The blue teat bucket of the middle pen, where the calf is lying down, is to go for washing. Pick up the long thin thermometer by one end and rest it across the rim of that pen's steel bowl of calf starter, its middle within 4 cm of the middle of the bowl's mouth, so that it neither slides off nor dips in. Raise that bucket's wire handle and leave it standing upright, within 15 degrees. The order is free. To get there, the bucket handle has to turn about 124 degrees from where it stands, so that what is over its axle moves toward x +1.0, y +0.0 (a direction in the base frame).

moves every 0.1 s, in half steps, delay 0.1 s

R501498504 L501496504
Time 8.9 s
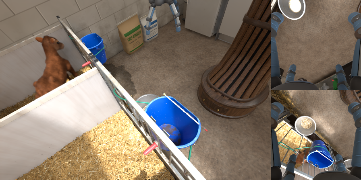C552 R519594434500600500559500419195t500390679i609500679m500609679r391500679e538537536 L677592215500600500441500581196t500610679i610500679m500390679r390500679e733496301

Ri503500499r497500499
Ri513500494r487500494
R501500502i523500489r477500489
Ri526500486r474500486
Ri522500486r478500486
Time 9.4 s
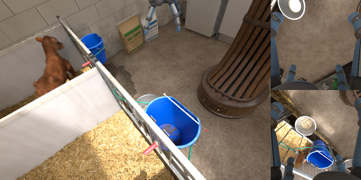C552 R519594433500600500559500419195t500390679i631500669m500609679r369500669e538537536 L677592215500600500441500581196t500610679i610500679m500390679r390500679e733496301

Ri515500489r485500489
hold
Ri504500496r496500496
Rt500501500
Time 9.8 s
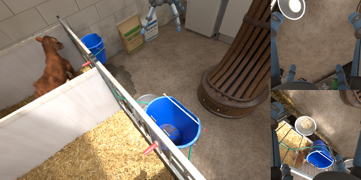C552 R519594433500600500559500419195t500390679i644500660m500609679r356500660e538537536 L677592215500600500441500581196t500610679i610500679m500390679r390500679e732496301

R500502500498498501500t500506500m500494500
R499506496498494504500t500511500m500489500
R499510488498490507500t500511500m500489500
R500514483498484507500t500509500m500489500
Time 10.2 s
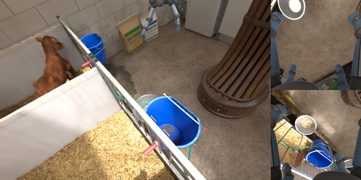C552 R519596432497600499562501422179t500401679i641500662m500599679r359500662e538538535 L677592215500600500441500581196t500610679i610500679m500390679r390500679e732496301

R499518478497480510500t500506500m500489500
R498522474495478514500t500505500m500489500
R497526470494476515500t500505500m500489500
R498528467494472515500t500507500m500489500
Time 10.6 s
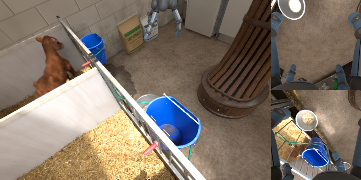C552 R518600426490599496573504431160t500408679i641500662m500588679r359500662e537539533 L677592215500600500441500581196t500610679i610500679m500390679r390500679e732496301

R498530464495470516500t500508500m500489500
R497530462493470518500t500508500m500489500
R497530465492472516500t500508500m500489500e499508486
R497528465494472515500t500508500m500489500
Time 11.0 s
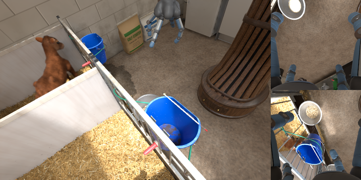C552 R516608416479597488586512451135t500419679i641500662m500573679r359500662e537542529 L677592215500600500441500581196t500610679i610500679m500390679r390500679e733495301

R497528465495470516500t500508500m500488500
R497530465493470518500t500508500m500488500
R497530465492472516500t500508500m500488500
R497530465492472516500t500510500m500487500
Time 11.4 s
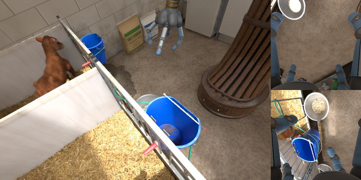C552 R515613408472594480593521469114t500428679i641500662m500561679r359500662e537544527 L677592215500600500441500581196t500610679i610500679m500390679r390500679e733495301

R497530465492472516500t500512500m500487500
R497530465494470515500t500512500m500487500
R495530466495470516500t500513500m500487500
R495530466493472518500t500513499m500487499
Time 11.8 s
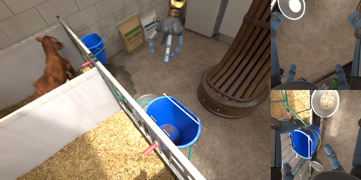C552 R514621398467589468594532492080t500444679i641500662m500543679r359500662e538548525 L677592215500600500441500581196t500610679i610500679m500390679r390500679e733495301

R495530466492472516500t500513499m500487499
R495530466492470516500t500513500m500494500
R497530465492470516500t500512500m500495500
R494528465492472516500t500511500
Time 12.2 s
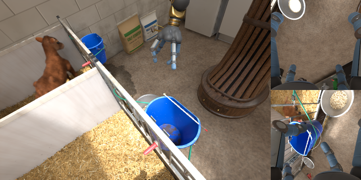C552 R513628389465583456589544511053t500460679i641500662m500533679r359500662e539551524 L677592215500600500441500581196t500610679i610500679m500390679r390500679e733495301

R494530465494472515500t500502499m500494498r496500496
R494530465494472515500t500509496i502500498m500483493r498500499
R495530466492470516500t500504500i505500496m500501500r495500496
R495530466492470516500t500506498i503500497m500494497r497500497
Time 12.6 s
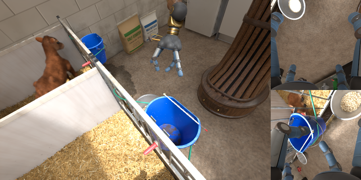C552 R511634381466578447581553526035t500468677i641500662m500523675r358500661e539553521 L677592215500600500441500581196t500610679i610500679m500390679r390500679e733495301

R493528468494474515500t500512495i500500499m500486492r502500502
R493524470495476514500t500497501i504500496m500505502r498500498
R495522476494478512500t500501500i504500497m500500501r501500501
R496516481494482509500t500493505i510500491m500514507r497500497
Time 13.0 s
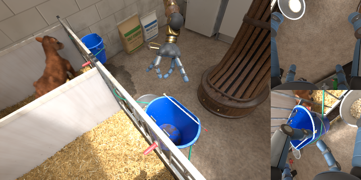C552 R510641373470571436566563540031t500472676i640500663m500522675r356500659e539555516 L677592215500600500441500581196t500610679i610500679m500390679r390500679e733495301

R496514485496486508500i505500496
R497508490498490507500t500497502i503500497
R501504494
R500500500
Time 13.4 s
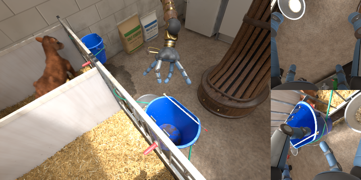C552 R510643369472569433560567544041t500469679i645500658m500530679r354500658e539555514 L677592215500600500441500581196t500610679i610500679m500390679r390500679e733495301

Rm500501500
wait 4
R501498504
R502498506
hold
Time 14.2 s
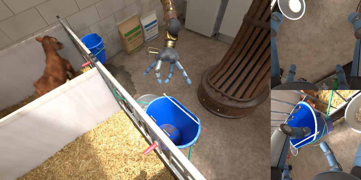C552 R510643370472569433560567544042t500469679i646500658m500531679r354500657e539555514 L677592215500600500441500581196t500610679i610500679m500390679r390500679e733495301

hold
R501500502
R501512494
R502526489t500503500m500497500
R501538482t500505500m500495500
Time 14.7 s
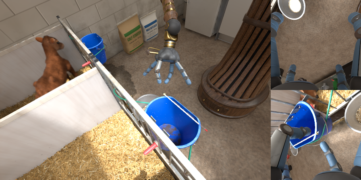C552 R510645369472569433560567544042t500469679i646500658m500531679r354500657e539557512 L677592215500600500441500581196t500610679i610500679m500390679r390500679e733495301

R499544476m500495500
R499540476t500505500m500495500
R496532478t500505500m500495500
R495522484t500505500m500495500
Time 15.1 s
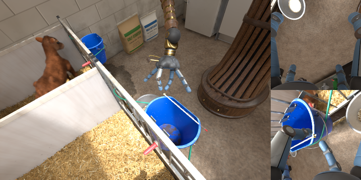C552 R509654363473569433560567544030t500475679i646500658m500525679r354500657e541563504 L676592215500600500441500581196t500610679i610500679m500390679r390500679e733495301

R496514488t500505500m500494500
R498506497t500505500m500494500
Rt500505500m500494500
Rt500505500m500494499
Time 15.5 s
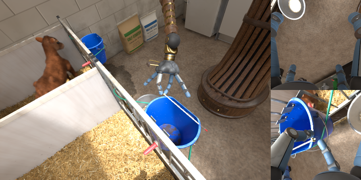C552 R508657360472569433560567544017t500482679i646500658m500519679r354500657e542564502 L677592215500600500441500581196t500610679i610500679m500390679r390500679e733495301

Rt500505500m500494499
Rt500505500m500494500
Rt500505500m500495500
Rt500508495i498500502m500489493r503500502
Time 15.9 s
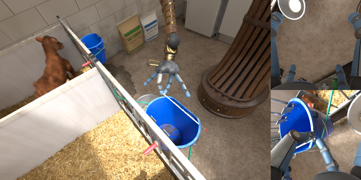C552 R508657360472569433560567544007t500486680i646500658m500513680r354500657e542564502 L677592215500600500441500581196t500610679i610500679m500390679r390500679e733495301

R501500502t500515489i492500506m500478484r507500506
Rt500521484m500469476r508500506
Ri492500506m500471478r508500506
R501496504t500521487i492500506m500471479r508500506
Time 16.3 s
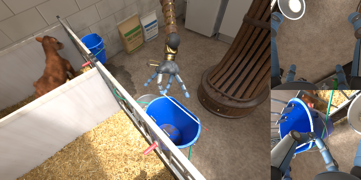C552 R508657360472569433560567544004t500488678i638500663m500511678r361500663e542564502 L677592215500600500441500581196t500610679i610500679m500390679r390500679e733495301

R501486504t500520487i492500505r508500505
R501474504i492500505r508500505
R500460507i492500505r508500505
R502450509i492500505r508500504
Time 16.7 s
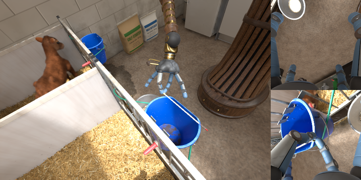C552 R508654361472569433560567544004t500488678i629500669m500511678r371500669e540561503 L677592215500600500441500581196t500610679i610500679m500390679r390500679e733495301

R499448508i492500504r507500504
R500450507i492500504m499471479r507500504
R502460506i493500504
R501470504r505500503
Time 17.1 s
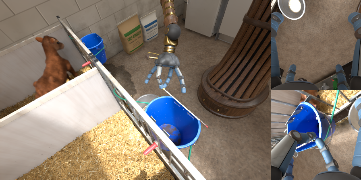C552 R508643362472569433560567544004t500488678i620500675m501511678r379500674e538553506 L677592215500600500441500581196t500610679i610500679m500390679r390500679e733495301

R501484504i497500502r505500502
hold
hold
hold
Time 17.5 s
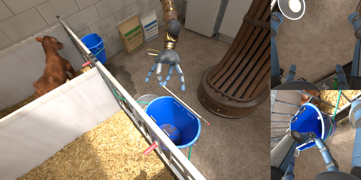C552 R508640362472569433560567544004t500488678i616500677m501511678r385500677e537552506 L677592215500600500441500581196t500610679i610500679m500390679r390500679e733495301

R500502520
R497508540
R496516562
R495520581 L501496504
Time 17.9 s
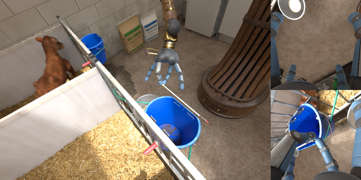C552 R508642368472569433560567544004t500488678i616500677m500511678r385500677e538553513 L676592215500600500441500581196t500610679i610500679m500390679r390500679e733495301

R495526594e512516573
R492534600
R492542600499502498500
R489546596500504497500
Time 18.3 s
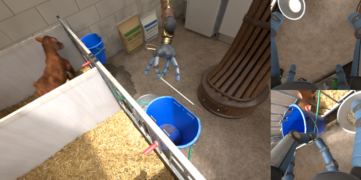C552 R506648388472569433560567544004t500488678i616500677m501511678r385500677e542557532 L677592215500600500441500581196t500610679i610500679m500390679r390500679e733496301

R485556591500506497500
R484562586502506499500
R484568582503508498500
R480572577502510496500
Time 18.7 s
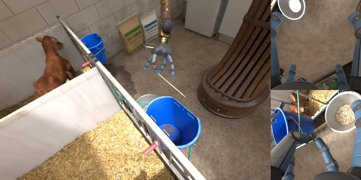C552 R503661408470570435563566541004t500488678i616500677m501511678r385500677e548562544 L677592215500600500441500581196t500610679i610500679m500390679r390500679e732496301

R480580567502512496500
R478582561502514496500e536558511
R479588555502514496500e537562503
R477590552502516499500e534562492
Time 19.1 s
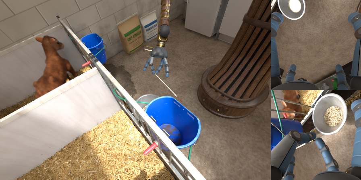C552 R498679422466572439569563536004t500488678i616500677m500511678r385500677e555574547 L676592215500600500441500581196t500610679i610500679m500390679r390500679e732496301

R477592547502520499500e538568484
R479592538502524496500e548580474
R479590523502530496500
R480584507502536496500
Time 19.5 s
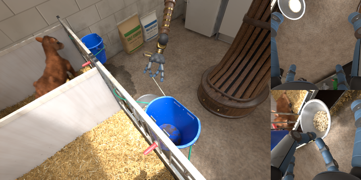C552 R494698430460573444574561528004t500488678i616500677m501511678r385500677e562585545 L676592215500600500441500581196t500610679i610500679m500390679r390500679e732496301

R486570491500538497500
R492556479502540499500
R495546469502540499500
R495538464500538500500
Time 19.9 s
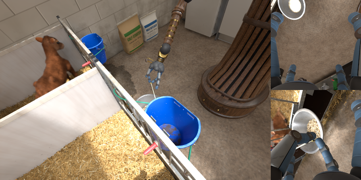C552 R490715429449575459581558504004t500488678i616500677m501511678r385500677e579608527 L677592215500600500441500581196t500610679i610500679m500390679r390500679e732496301

R497538465500536500500
R499540471500532500500m498471479
R501542477501526502500e506508411
R501546484501518502500
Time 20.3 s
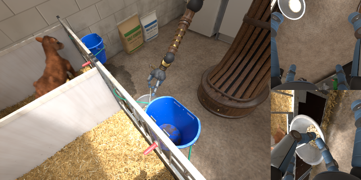C552 R489725422442576473581557485004t500488678i616500677m500511678r385500677e585614507 L676592215500600500441500581196t500610679i610500679m500390679r390500679e732496301

R497542490
R499534496498504501500
R500524500
R501518502
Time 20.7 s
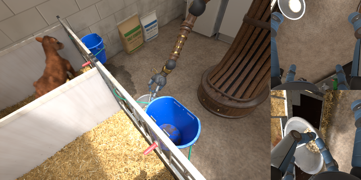C552 R488735420439576476580557480004t500488678i616500677m500511678r385500677e584613495 L676592215500600500441500581196t500610679i610500679m500390679r390500679e732495301

R501512502
hold
hold
hold
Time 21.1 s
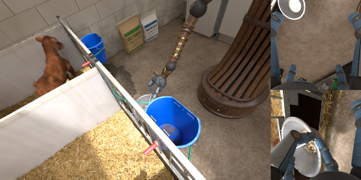C552 R488737420439576476579557480004t500488678i616500677m500511678r385500677e584612492 L677592215500600500441500581196t500610679i610500679m500390679r390500679e732496301

hold
Rt500511494m499485491
Rt500499500m500499500
Rm500501500
Rt500499499m500501499
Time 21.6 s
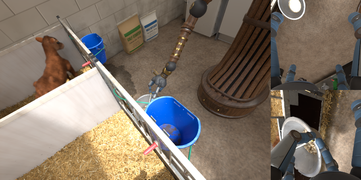C552 R488737420439576476579557480007t500486679i616500677m500513679r385500677e584612492 L677592215500600500441500581196t500610679i610500679m500390679r390500679e732496301

Rt500499499m500502499
Rt500498499i502500499m500503499r498500499
Rt500496500i504500498m500505500r496500498
Rt500497500i508500496m500504500r491500496
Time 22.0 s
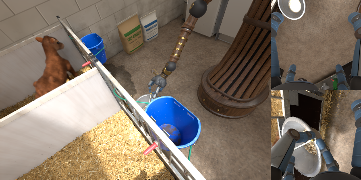C552 R488737420439576476579557480013t500484678i617500676m500516678r384500676e584612492 L677592215500600500441500581196t500610679i610500679m500390679r390500679e732496301

Rt500498501i517500490m500503501r482500490
Ri517500490r483500490
Rt500499501i516500489r485500490
Ri513500490r489500493
